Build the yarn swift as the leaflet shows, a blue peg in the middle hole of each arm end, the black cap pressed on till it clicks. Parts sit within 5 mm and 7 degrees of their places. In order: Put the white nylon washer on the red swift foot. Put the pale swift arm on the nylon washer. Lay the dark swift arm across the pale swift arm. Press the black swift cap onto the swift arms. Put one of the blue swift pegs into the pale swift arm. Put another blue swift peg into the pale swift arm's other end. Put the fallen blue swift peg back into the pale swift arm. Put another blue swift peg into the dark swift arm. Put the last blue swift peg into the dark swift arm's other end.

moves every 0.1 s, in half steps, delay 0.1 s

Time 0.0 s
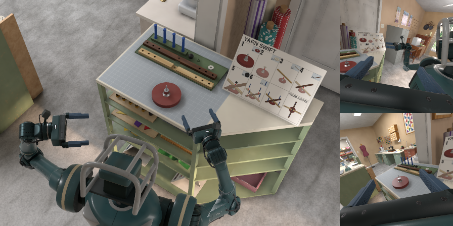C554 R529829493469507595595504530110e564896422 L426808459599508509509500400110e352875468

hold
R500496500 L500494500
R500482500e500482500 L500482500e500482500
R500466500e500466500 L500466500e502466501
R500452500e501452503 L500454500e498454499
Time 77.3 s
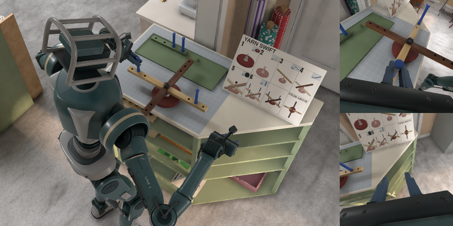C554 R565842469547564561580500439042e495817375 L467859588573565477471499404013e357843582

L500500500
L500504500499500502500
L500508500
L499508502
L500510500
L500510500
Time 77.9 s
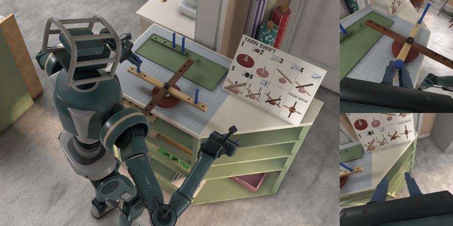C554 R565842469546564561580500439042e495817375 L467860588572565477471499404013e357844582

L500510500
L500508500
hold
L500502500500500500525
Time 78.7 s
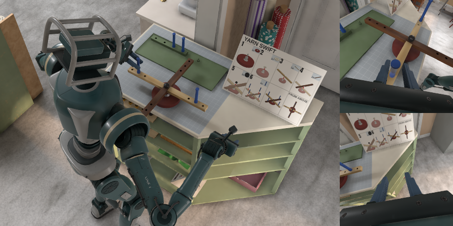C554 R565842469547564561580500439042e495817375 L467862588573565477471499404036e357844581

hold
L496498502
L483484506
L464468511500500500496
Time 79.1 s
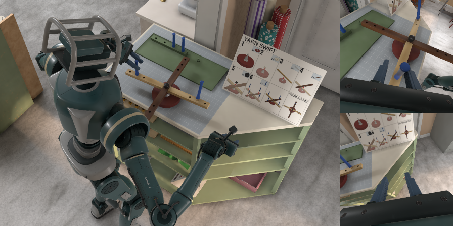C554 R565842469546564561580500439042e495817375 L467862588573565477471499404038e357844581

L448450523500498500500e464476491
L447444536500496500500
L489468560501490498500
L541496581499486497500
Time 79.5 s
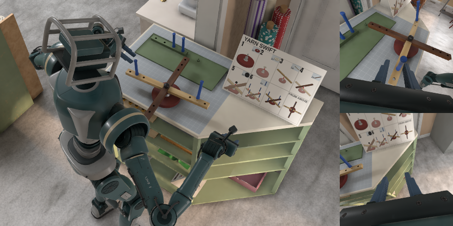C554 R565842469546564561580500439042e495816375 L457853593573565478472499404034e350839579

L569514593498482499500
L575518591500480500500
L574520588501480498500e577516535
L574520588501482498500e585522525
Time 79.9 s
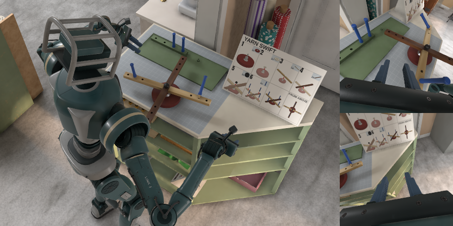C554 R565842469547564561580500439042e495817375 L469854611575564487484498401034e361838589

L574520588501482498500e589520521
L574520588503480499500e589514518
L575522587503480499500e592510516
L576522585501480498500
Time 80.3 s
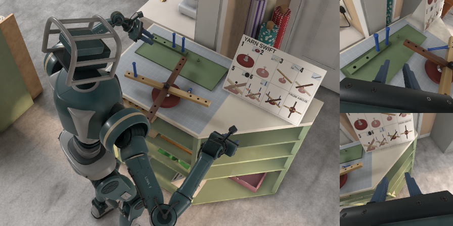C554 R565842469547564561580500439042e495817375 L484858630577564497497499400034e379842594

L578530570501484498500
L576538553501488498500
L562538529
L544530511
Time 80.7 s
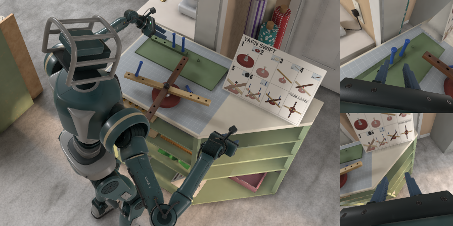C554 R565842469547564561580500439042e495817375 L500864645578563506509499400034e399842596

L524518502
hold
hold
hold
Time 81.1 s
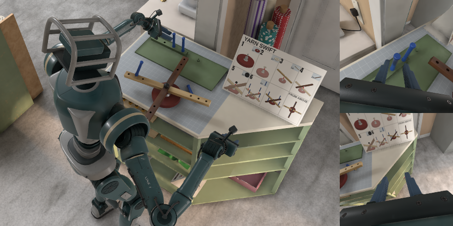C554 R565842469547564561580500439042e495817375 L506869647578563507510500400034e406842595

L485492482500504504500
L469484462498510508500
L452474438496516511500
L443470423497520514500e441498503
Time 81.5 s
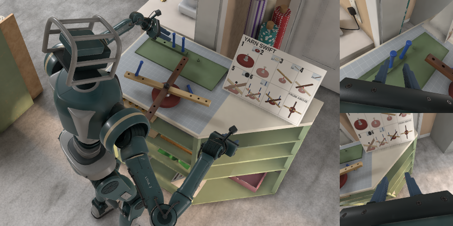C554 R565842469546564561580500439042e495817375 L503867643576565505506500400034e402842596

L435466417496522516500e440494505
L432464413493524517500e441488506
L432464413493524517500
L432464413495524518500
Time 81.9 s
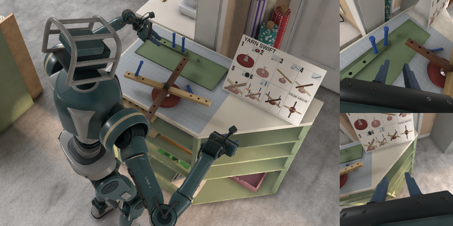C554 R565842469546564561580500439042e495817375 L490860626568573491491496400034e388841597

L432464413495524518500
L432464413493524517500
L432464413493524517500
L434466414493522517500e467478504
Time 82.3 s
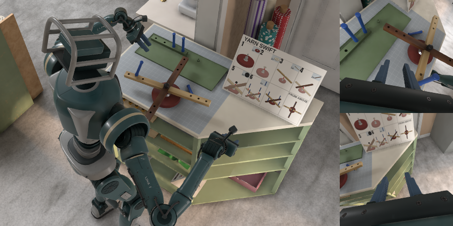C554 R565842469546564561580500439042e495817375 L477854610558579480478492403034e378835598

L447484415494520515500
L467508421495518513500
L490526446497512510500
L505530471
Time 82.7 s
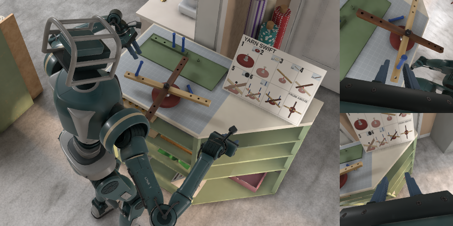C554 R565842468547564561580500439042e495817375 L464850590543584468463484408034e372832599

L509520489
hold
hold
hold
